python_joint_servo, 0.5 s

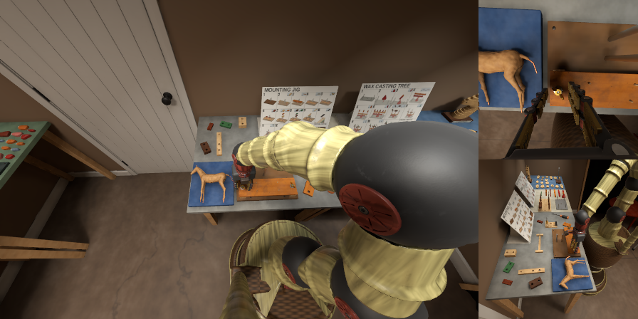R joints -29 -12 34 122 1 35 -158, 337 174 74, 0 0 -100, 12 -99 0, 46. Torso joints 175. Base. Head 0 58. Camera 42 193 802, 52 0 -85, 0 -100 0
arm.servo_j([-0.510, -0.207, 0.600, 2.132, 0.009, 0.616, -2.757])
arm.gripper.move(0.046)
torso.move(0.175)
base.move(0.000, 0.000, 0.000)
head.move(-0.003, 1.020)

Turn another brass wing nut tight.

arm.servo_j([-0.511, -0.206, 0.600, 2.131, 0.007, 0.618, -2.868])
arm.gripper.move(0.007)
